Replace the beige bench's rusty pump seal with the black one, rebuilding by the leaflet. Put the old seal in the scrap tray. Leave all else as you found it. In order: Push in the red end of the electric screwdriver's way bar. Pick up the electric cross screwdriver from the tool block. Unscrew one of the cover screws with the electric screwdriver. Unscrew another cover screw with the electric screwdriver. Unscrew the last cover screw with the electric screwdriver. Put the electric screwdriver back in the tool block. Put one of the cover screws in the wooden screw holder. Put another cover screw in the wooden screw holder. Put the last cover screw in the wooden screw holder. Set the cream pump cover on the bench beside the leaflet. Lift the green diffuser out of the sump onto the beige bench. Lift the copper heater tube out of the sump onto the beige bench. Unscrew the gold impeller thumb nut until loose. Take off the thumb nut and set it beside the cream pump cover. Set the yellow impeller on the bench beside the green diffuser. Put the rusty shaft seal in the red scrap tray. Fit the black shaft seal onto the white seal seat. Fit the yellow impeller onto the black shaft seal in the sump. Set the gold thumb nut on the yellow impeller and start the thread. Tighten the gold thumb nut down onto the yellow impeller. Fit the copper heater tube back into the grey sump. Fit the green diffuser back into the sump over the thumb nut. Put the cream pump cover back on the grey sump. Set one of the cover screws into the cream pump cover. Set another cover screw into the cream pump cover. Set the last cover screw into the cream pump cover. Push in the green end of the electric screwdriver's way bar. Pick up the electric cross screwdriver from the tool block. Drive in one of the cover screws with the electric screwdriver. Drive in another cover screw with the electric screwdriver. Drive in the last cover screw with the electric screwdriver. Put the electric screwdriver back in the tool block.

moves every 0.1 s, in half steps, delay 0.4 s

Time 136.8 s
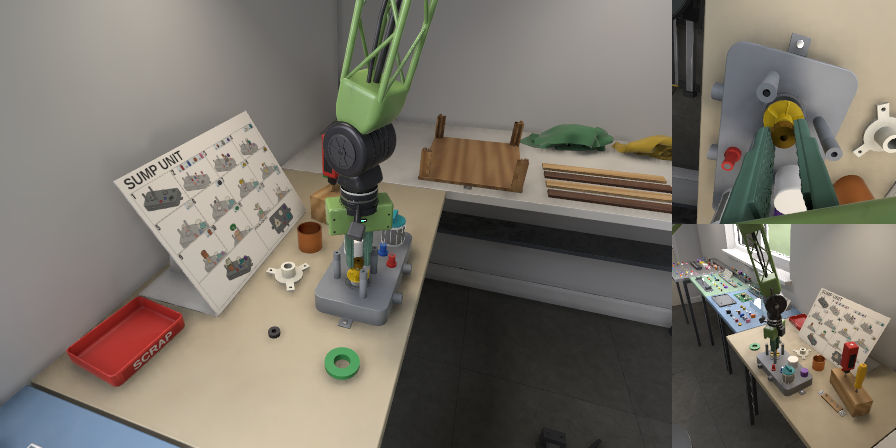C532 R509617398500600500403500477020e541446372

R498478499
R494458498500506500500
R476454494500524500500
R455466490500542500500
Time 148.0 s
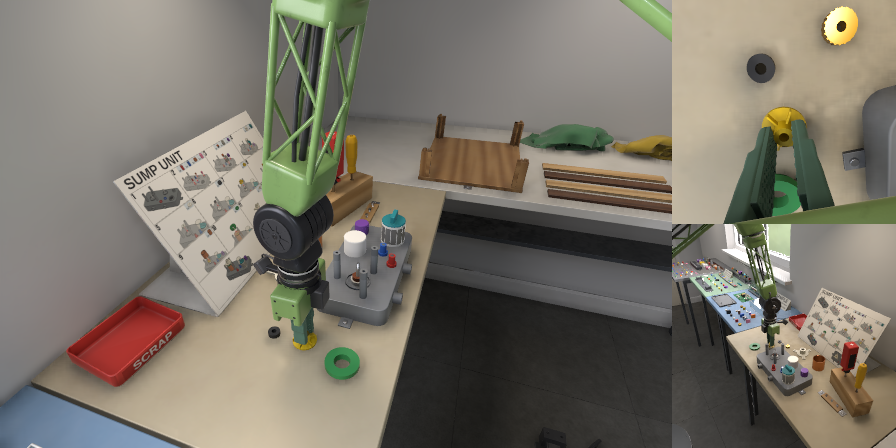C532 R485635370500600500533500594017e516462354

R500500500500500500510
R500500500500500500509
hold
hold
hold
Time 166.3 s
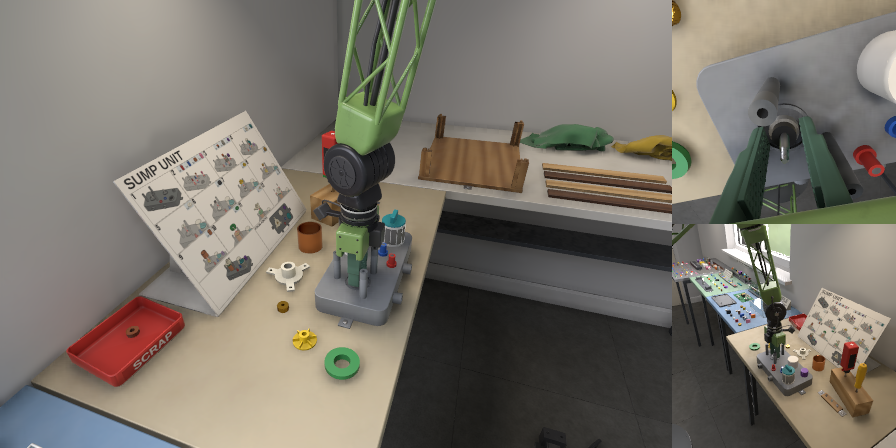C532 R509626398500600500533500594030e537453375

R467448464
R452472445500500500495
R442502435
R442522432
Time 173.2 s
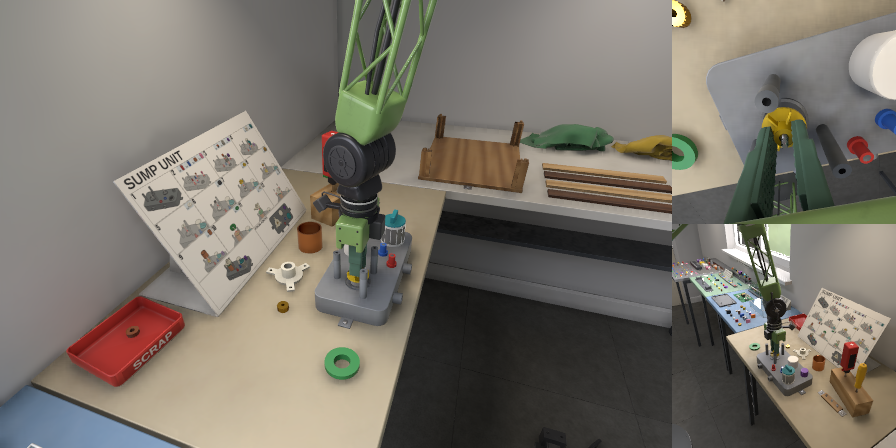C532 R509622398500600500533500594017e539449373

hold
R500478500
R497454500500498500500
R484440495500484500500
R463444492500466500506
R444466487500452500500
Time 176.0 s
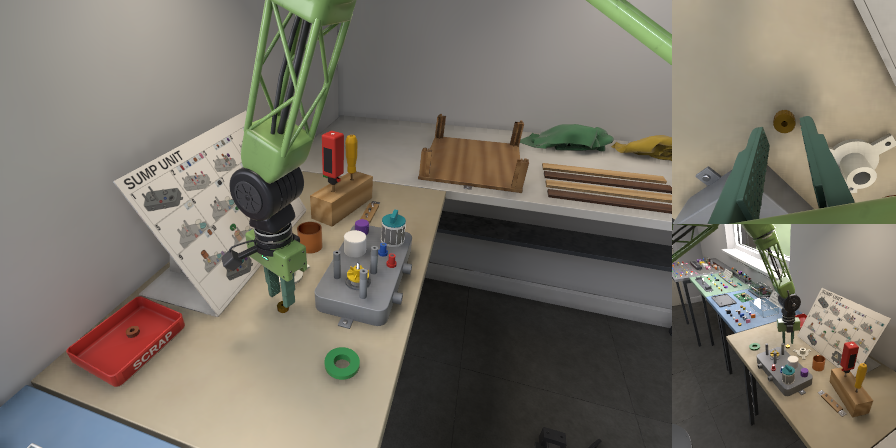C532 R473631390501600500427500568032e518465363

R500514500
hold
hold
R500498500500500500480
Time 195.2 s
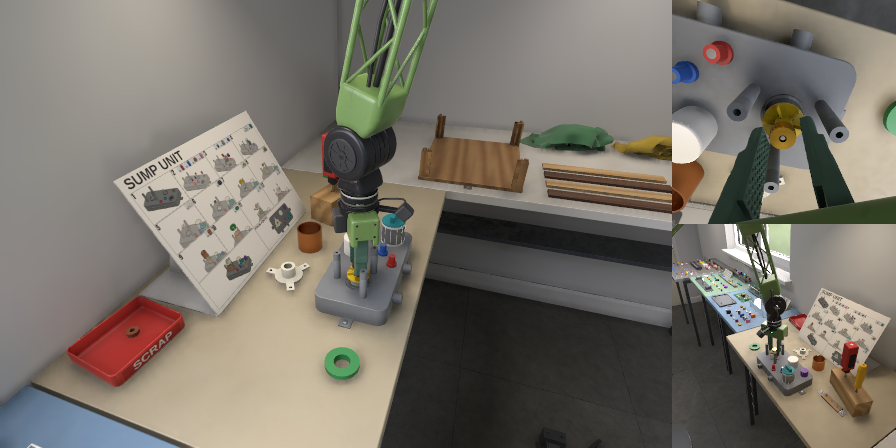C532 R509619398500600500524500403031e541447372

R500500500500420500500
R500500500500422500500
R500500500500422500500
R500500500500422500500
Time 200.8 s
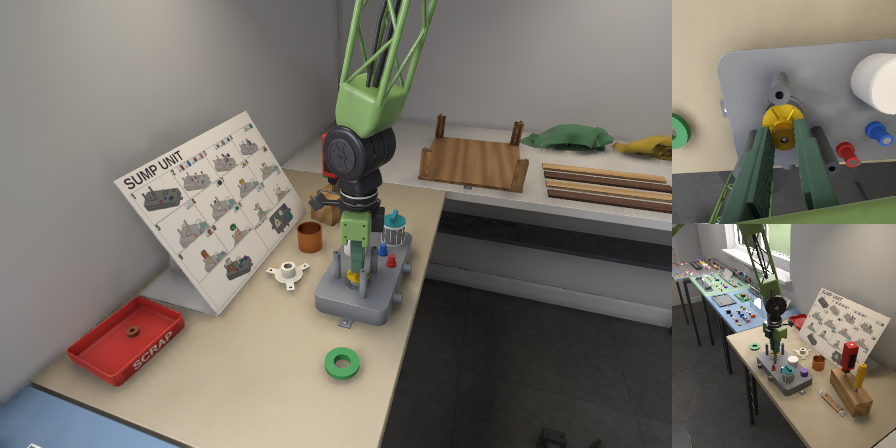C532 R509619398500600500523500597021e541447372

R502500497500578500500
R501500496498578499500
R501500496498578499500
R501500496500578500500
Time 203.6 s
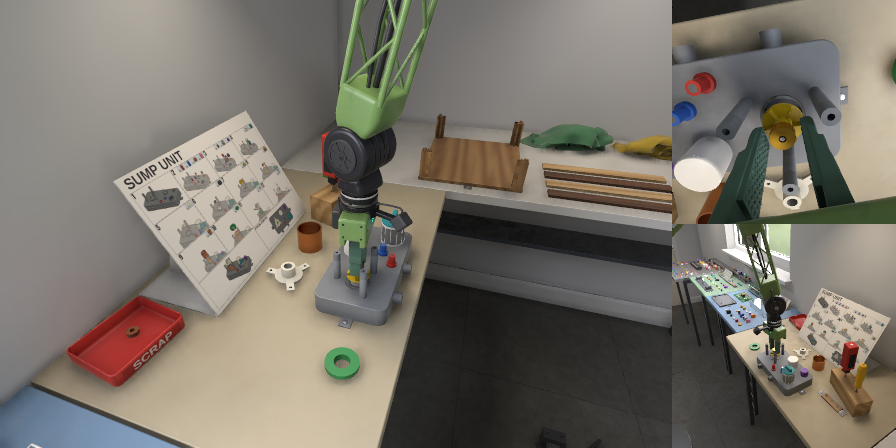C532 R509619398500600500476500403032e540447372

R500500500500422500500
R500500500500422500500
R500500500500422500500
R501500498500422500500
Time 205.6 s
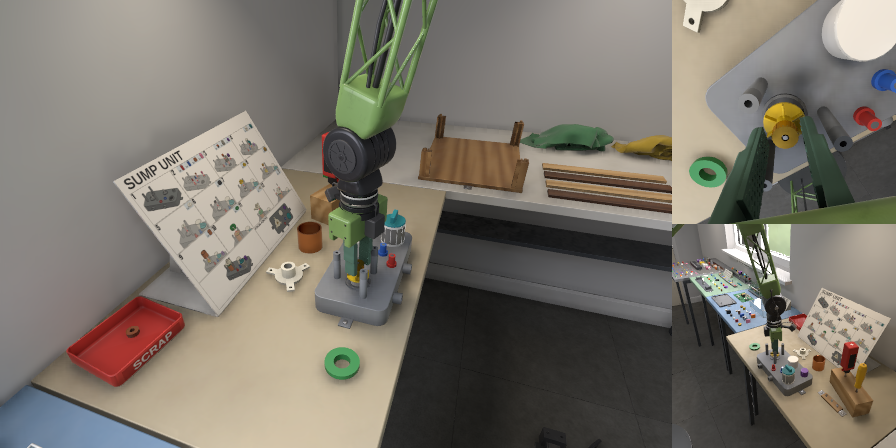C532 R509619398500600500558500582032e541447372

R500500500500420500500
R500500500500422500500
R500500500500422500500
R500500500500422500500
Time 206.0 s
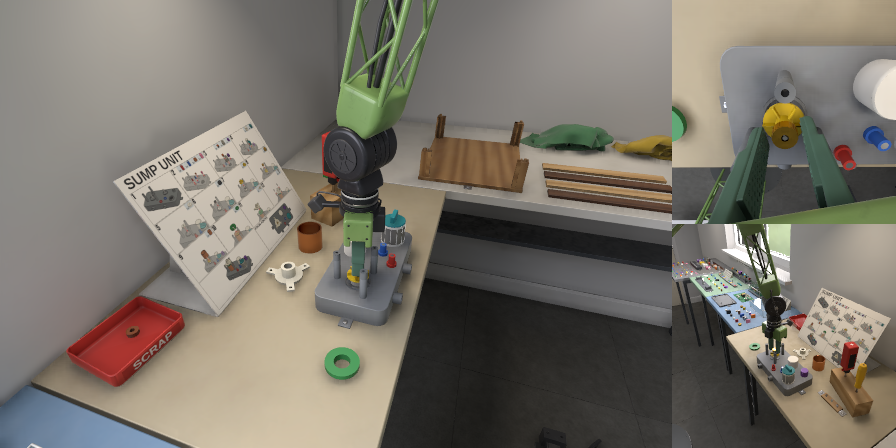C532 R510619398500600500501500600032e541447372

R500500500500422500500
R500500500500422500500
R500500500500420500500
R500500500500420500500
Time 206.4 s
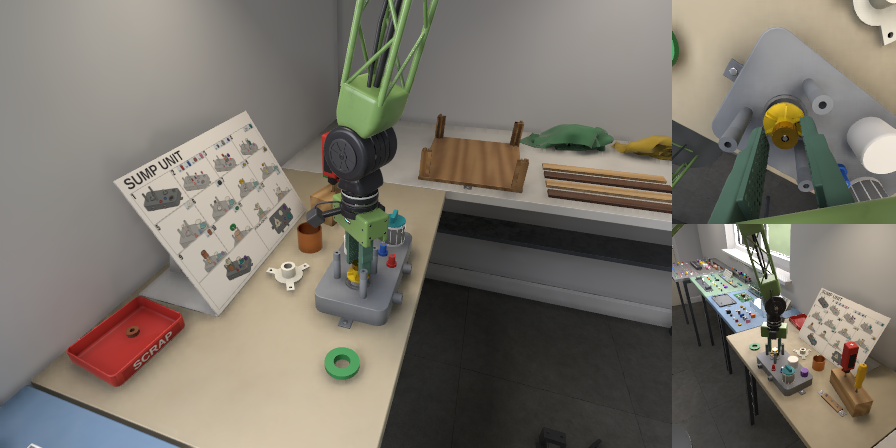C532 R509619398500600500443500582032e541447372

R500500500500422500500
R500500500500422500500
R500500500500428500500
R500500500500438500500
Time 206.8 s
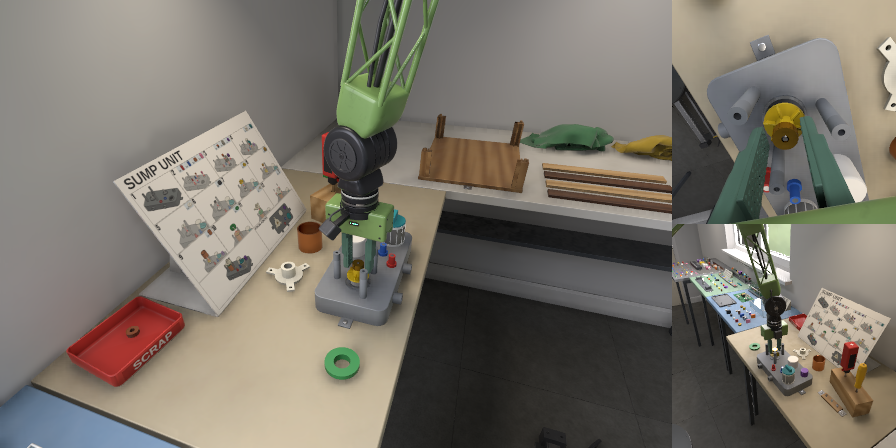C532 R509619398500600500406500535032e541447372

R500500500500458500500
R500500500500482500500
R500500500500496500480
hold
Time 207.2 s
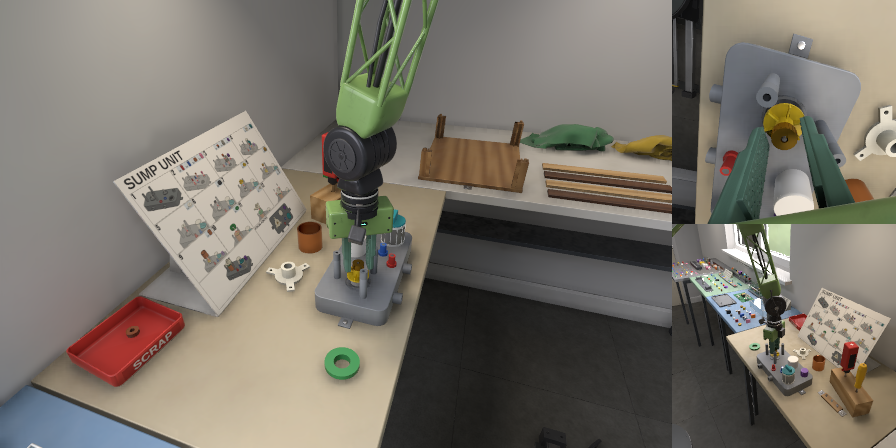C532 R509619398500600500403500477032e541447372

hold
hold
hold
hold
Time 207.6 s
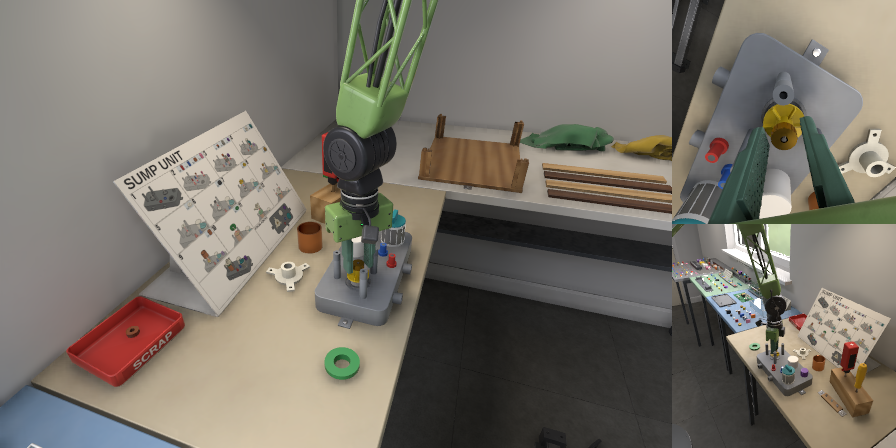C532 R509619398500600500409500458029e541447372

R500500500500514500500
R500500500500536500500
R500500500500556500500
R500500500500570500500
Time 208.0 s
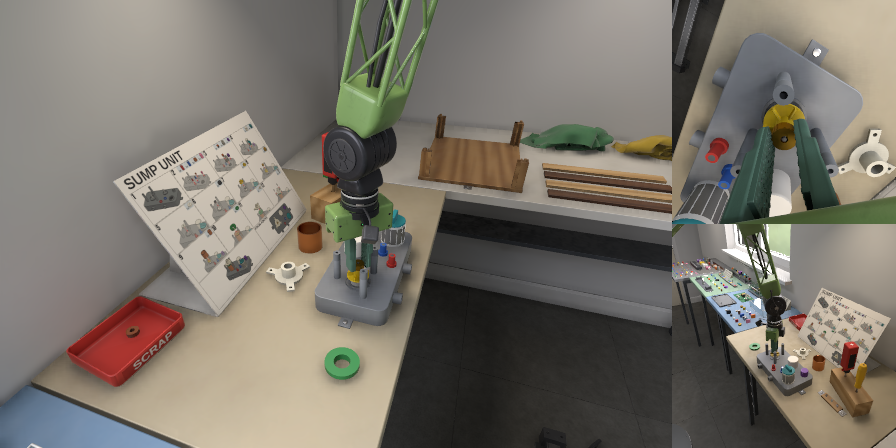C532 R509619398500600500409500458020e541447372

R500500500500578500500
R500500500500578500500
R500500500500578500500
R500500500500578500500
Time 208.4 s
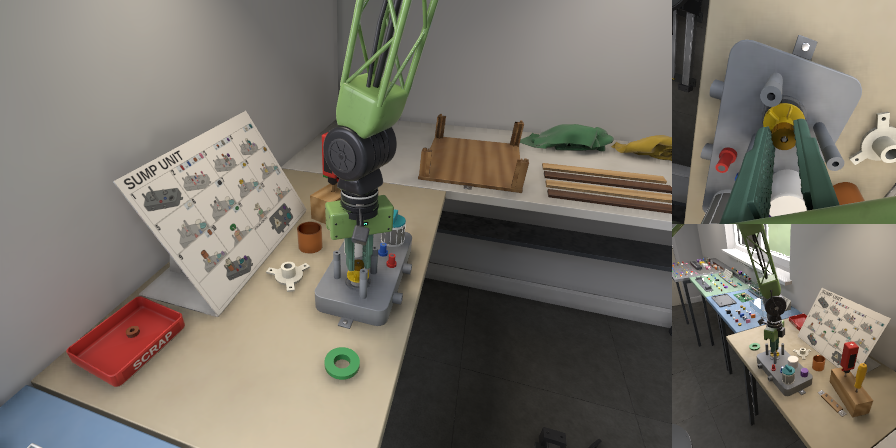C532 R509619398500600500402500483020e541447372

R501500498500578500500
R503500500500580500500
R503500500500580500500
R503500500500578500500
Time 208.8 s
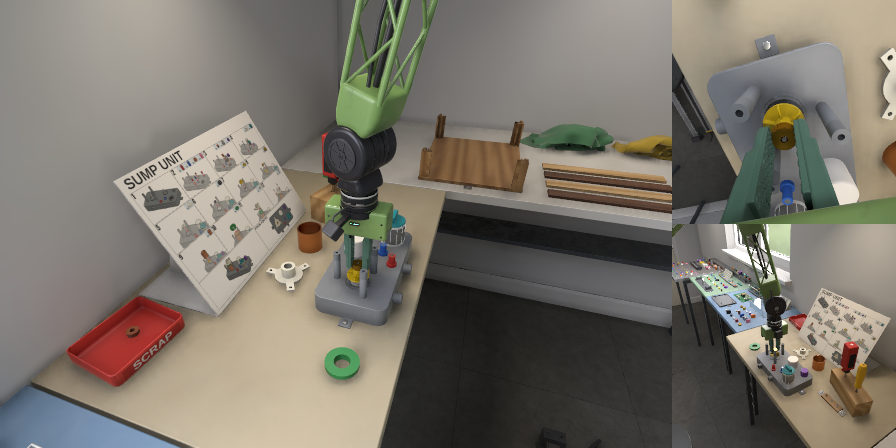C532 R509619398500600500409500541020e541447372

R501500498500578500500
R501500498500580500500
R503500500498580499500
R504500498498578499500
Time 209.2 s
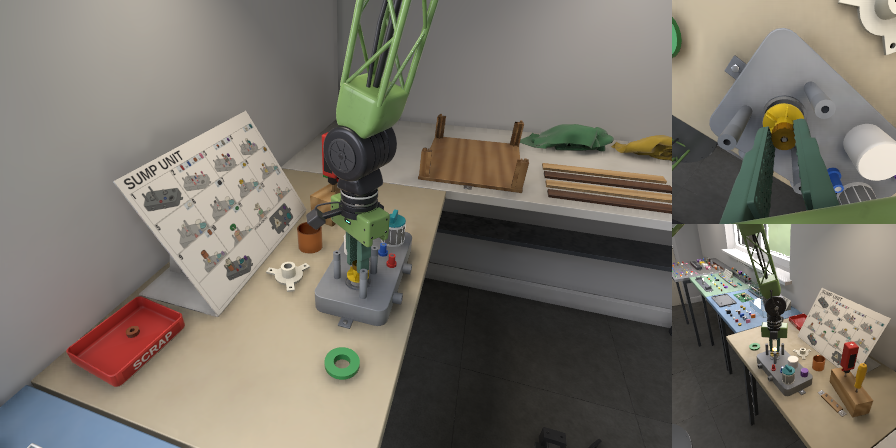C532 R509619398500600500449500586020e541447372

R502500497500578500500
R502500497498578499500
R502500497498578499500
R502500497498580499500
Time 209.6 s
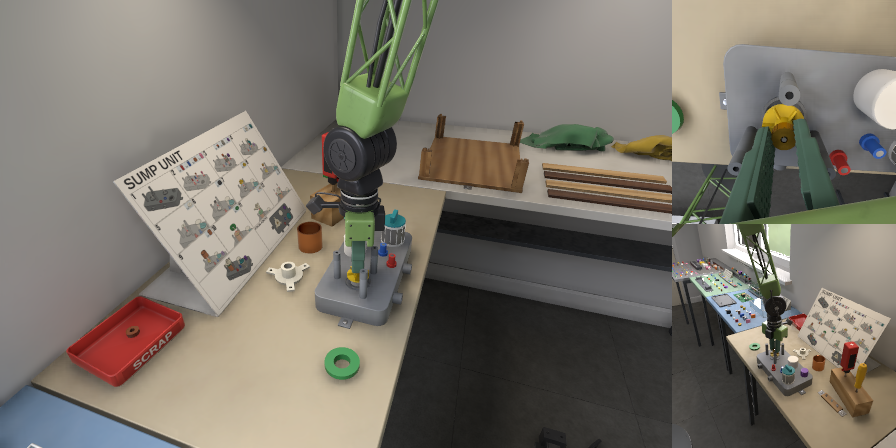C532 R509619398500600500508500600020e541447372

R502500497500580500500
R502500497500578500500
R502500497498578499500
R501500496498578499500
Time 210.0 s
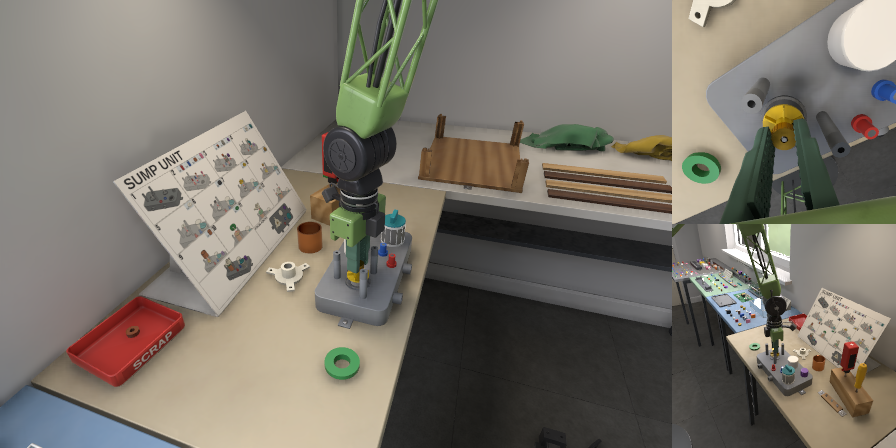C532 R509619398500600500563500577020e541447372

R501500496498578499500
R501500496500580500500
R501500496500580500500
R501500496497578500500
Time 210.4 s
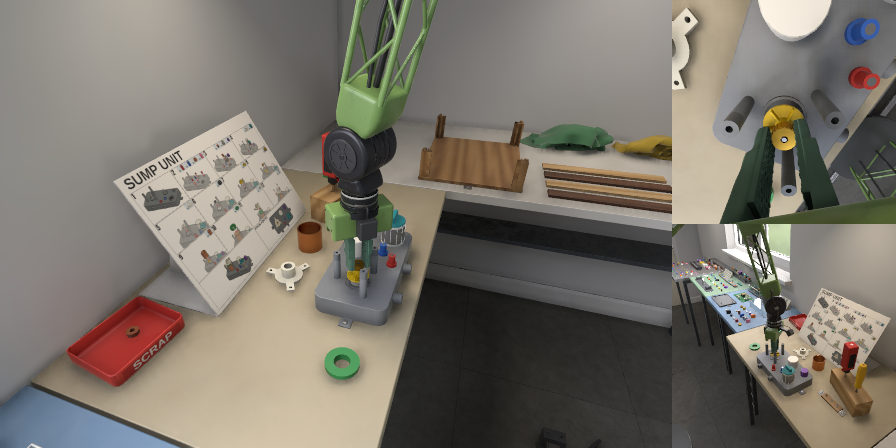C532 R509619398500600500596500527020e541447372

R501500496499578502500
R500500497500578500500
R500500497500578500500
R500500497500578500500
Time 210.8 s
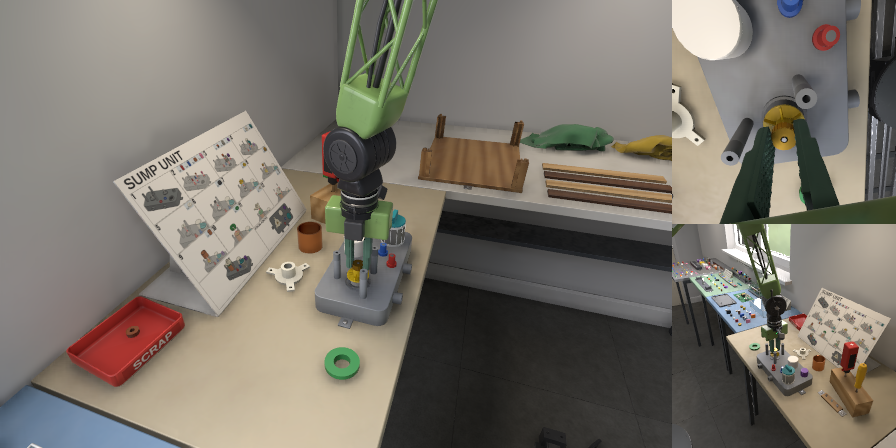C532 R509619398500600501594500466020e541447372

R498500496500580500500
R498500496499580502500
R500500497499576502500
R500500497500566500500
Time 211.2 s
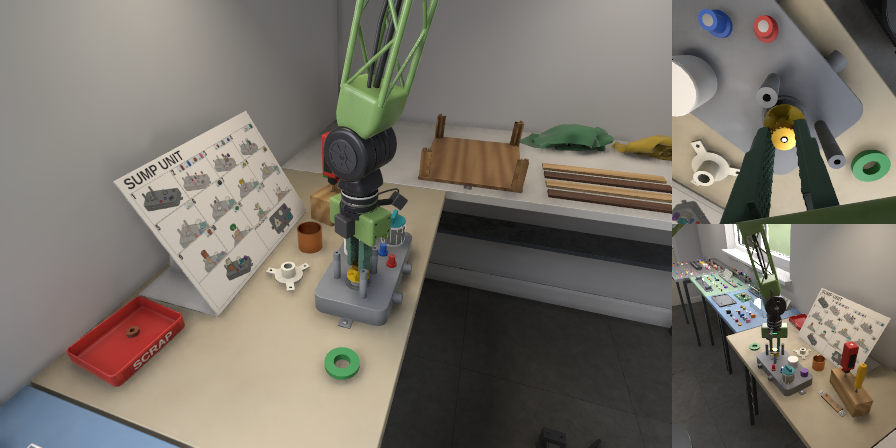C532 R510619398500600500558500419020e541448372

R498500499500554500500
R498500499500530500500
hold
hold
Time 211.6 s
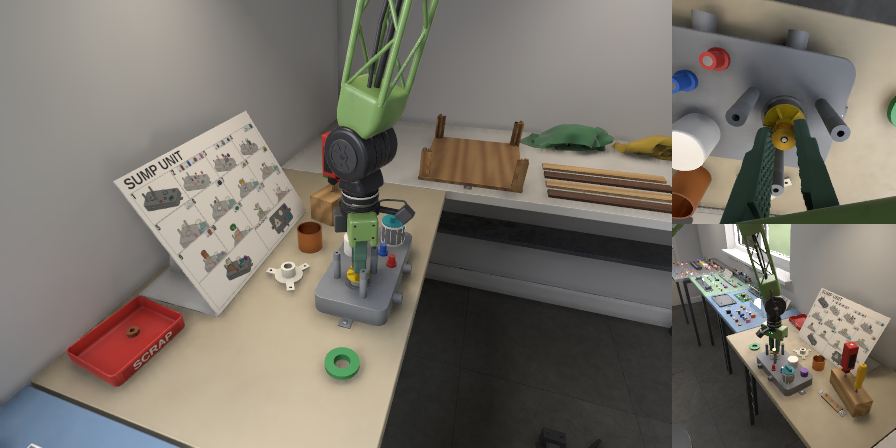C532 R510619398500600500502500400020e541447372

R498500499500500500512
hold
hold
hold
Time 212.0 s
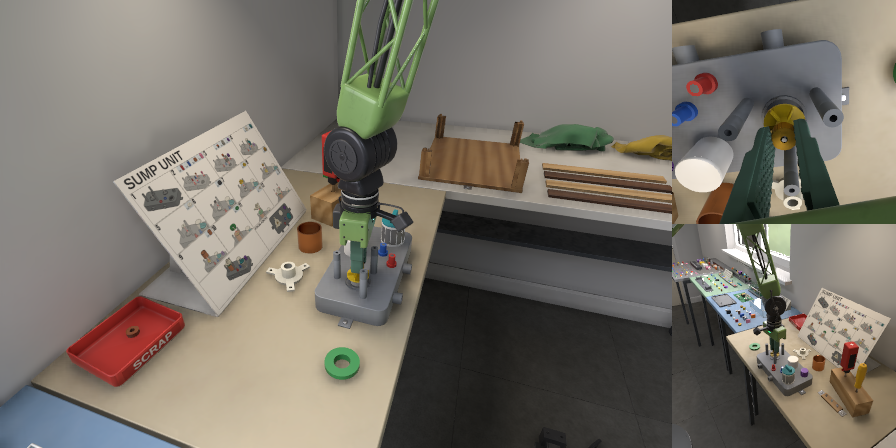C532 R510619398500600500476500403020e541448372

R500500500500496500500
R500500500500476500500
R500500500500452500500
R500500500500436500500
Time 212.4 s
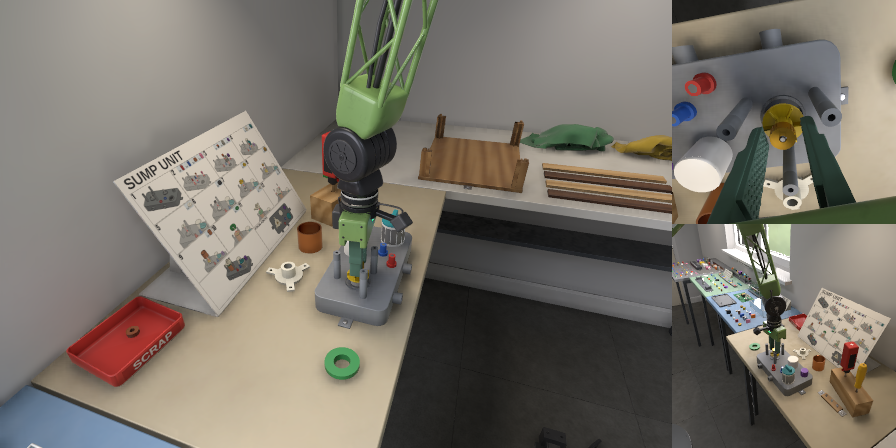C532 R509619398500600500476500403032e541448372

R500500500500426500500
R500500500500422500500
R500500500500420500500
R500500500500420500500
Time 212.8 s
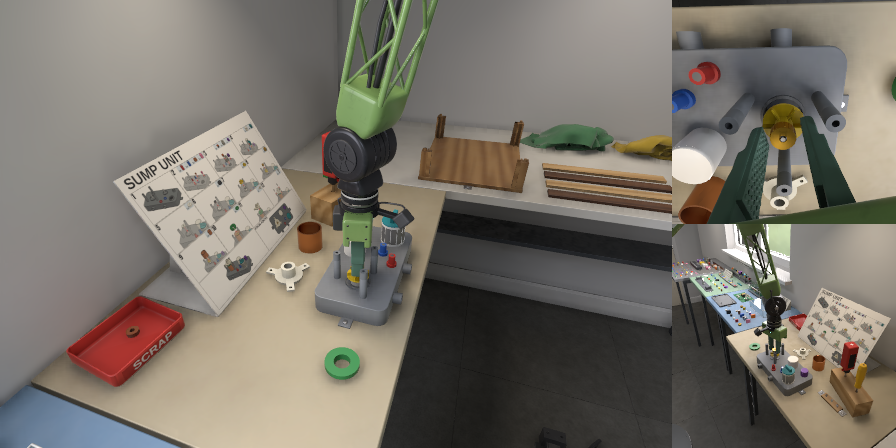C532 R509619398500600500495500400032e541448372

R500500500500422500500
R500500500500422500500
R500500500500422500500
R500500500500422500500
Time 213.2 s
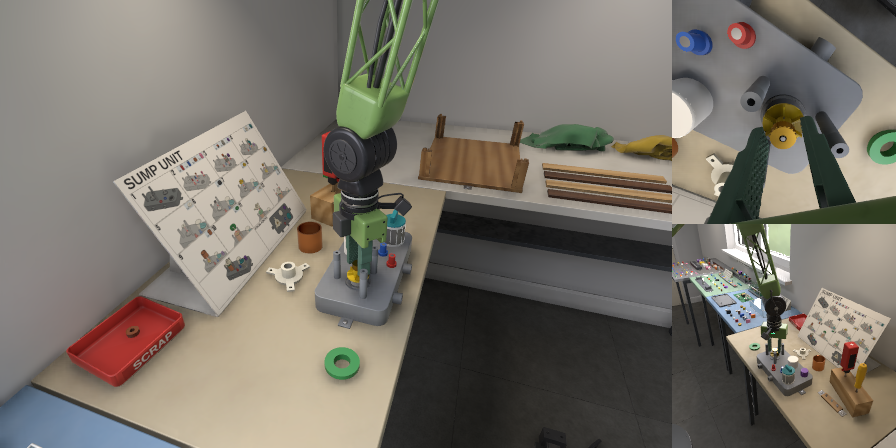C532 R509619398500600500552500414032e541448372

R500500500500422500500
R500500500500422500500
R500500500500420500500
R500500500500420500500
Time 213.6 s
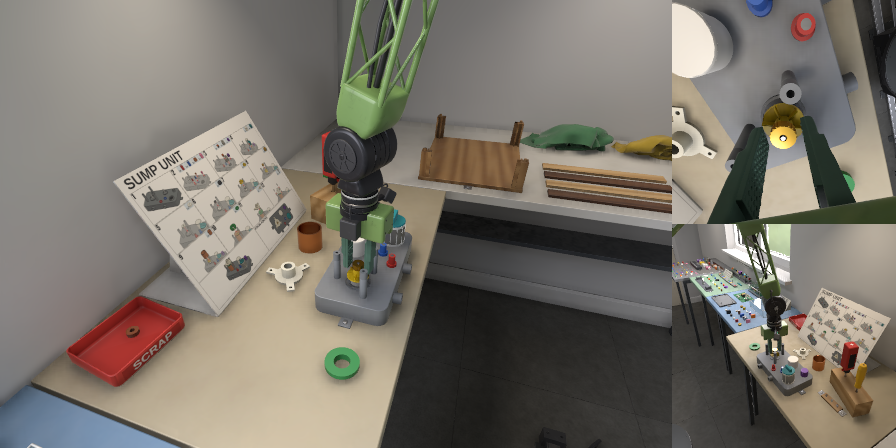C532 R509619398500600500591500459032e541448372

R500500500500422500500
R500500500500422500500
R500500500501422498500
R500500500501422498500
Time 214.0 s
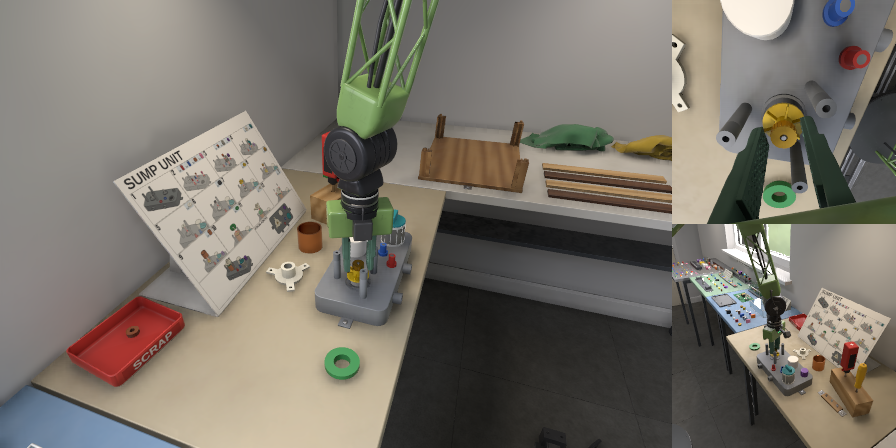C532 R509619398500600500598500519032e541448372

R500500500500420500500
R500500500500420500500
R500500500500422500500
R500500500500422500500
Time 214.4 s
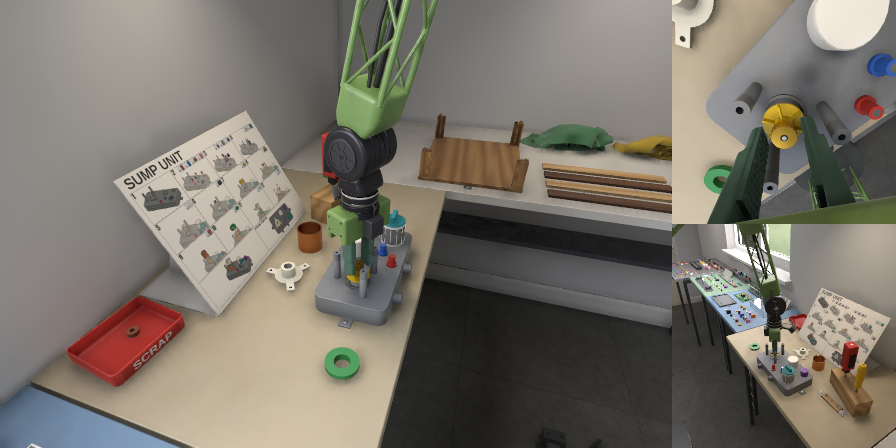C532 R509619398500600500570500572032e541448372

R500500500500422500500
R500500500500422500500
R500500500500422500500
R500500500500422500500
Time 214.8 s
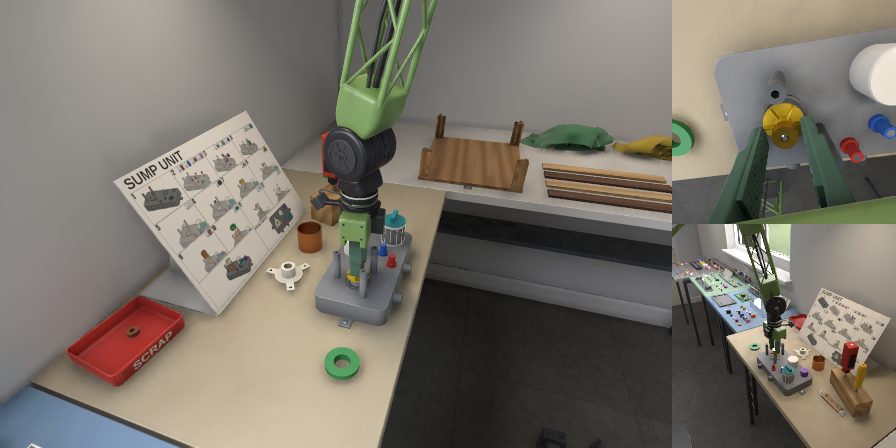C532 R509619398500600500516500599032e540448372

R500500500500420500500
R500500500500420500500
R500500500500422500500
R500500500500422500500
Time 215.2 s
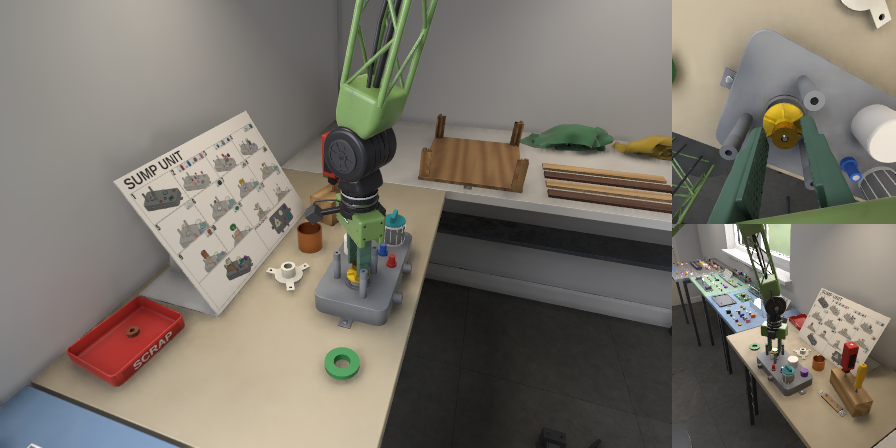C532 R509619398500600500457500590032e541448372

R500500500500422500500
R500500500500422500500
R500500500500422500500
R500500500500428500500
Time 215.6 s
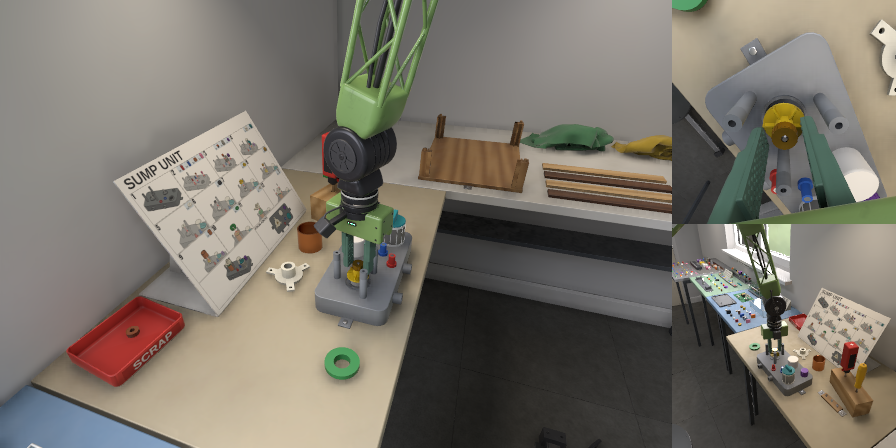C532 R509619398500600500413500549032e541448372

R500500500500438500500
R500500500500458500500
R500500500500482500500
R500500500500496500479
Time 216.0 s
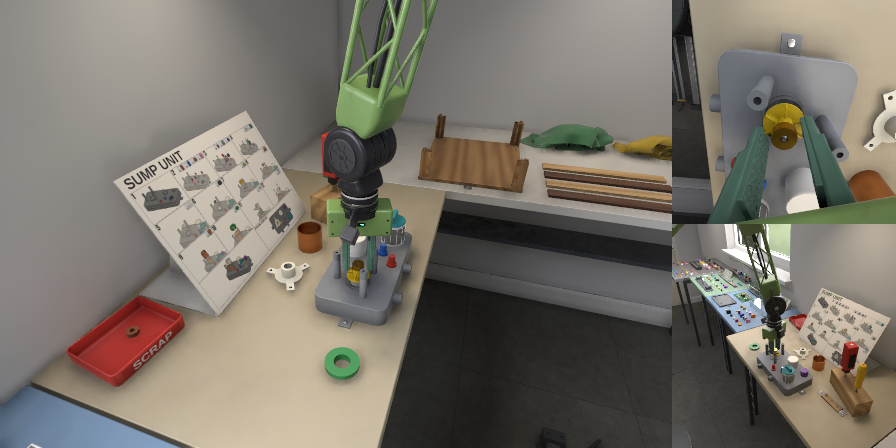C532 R509619398500600500400500490032e541448372

hold
hold
hold
hold
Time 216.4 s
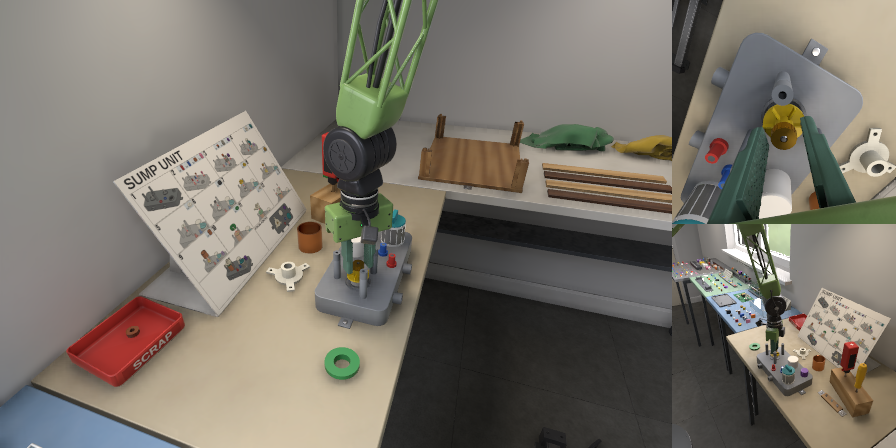C532 R509619398500600500409500459032e541448372

hold
R500500500500514500500
R500500500500536500500
R500500500500556500500
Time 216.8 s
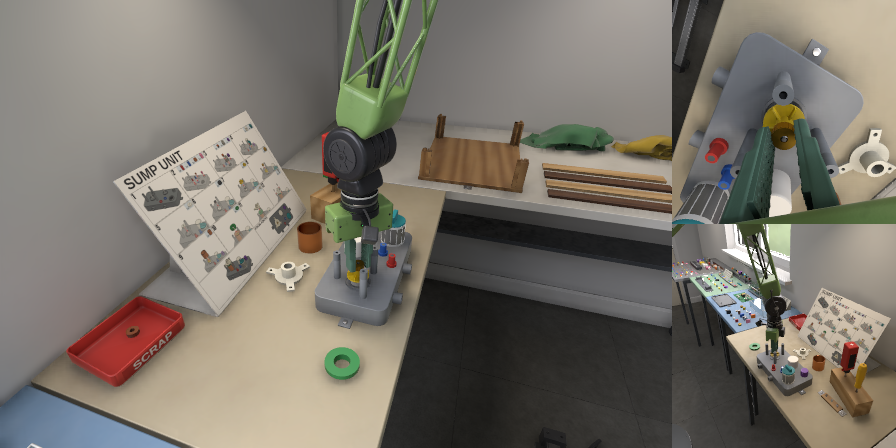C532 R509619398500600500409500459020e541448372

R500500500500570500500
R500500500500576500500
R500500500500578500500
R501500498500580500500
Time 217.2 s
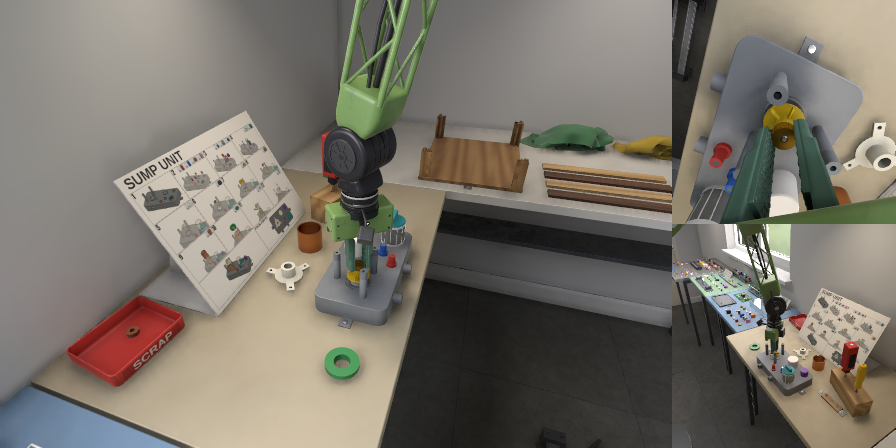C532 R509619398500600500404500471020e541448372

R501500498500580500500
R501500498500578500500
R501500498500578500500
R501500498500578500500
